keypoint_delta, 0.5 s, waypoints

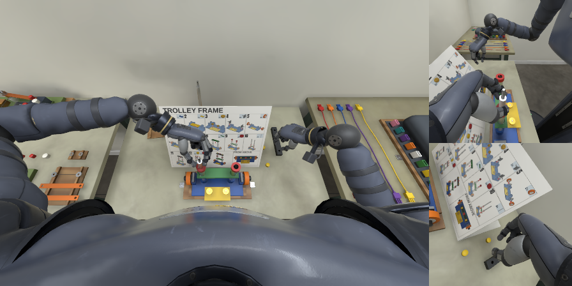R 270 548 268, -1 100 0, -64 0 77, 9, tips 15 30 124, 15 64 125, 6 44 75, -10 40 66, -21 39 60. L -48 442 158, 21 77 -60, -96 7 -26, 18, tips 14 -29 124, 24 -61 126, 6 -63 126, -10 -43 56, -22 -41 51. Base. Head 0 63. Camera 691, 0 89 45, 100 0 0

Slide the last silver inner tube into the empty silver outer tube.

R500500500497499503503499496t500501500i500500501m499500499r500500500l500500500 L494467516491501497511500504t501505500i500492500m500494500r500502506l501502506 B500500500 E499499
